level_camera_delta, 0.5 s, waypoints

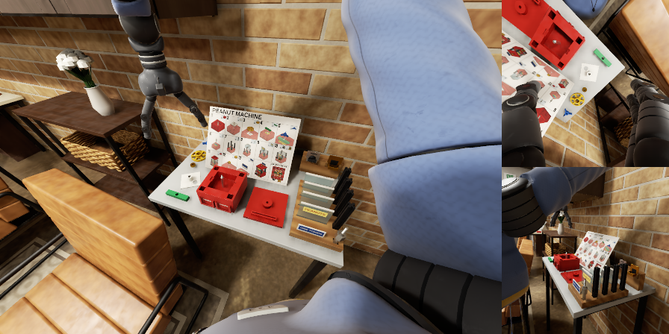R -252 290 504, 0 100 0, -95 0 -32, 152, tips 0 -92 177, 15 90 178, -15 90 178. Base. Head -19 43. Camera 574, 0 69 72, 100 0 0

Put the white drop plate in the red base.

R492541506500501500483t500512500i500488500m500488500 B500500500 E500500
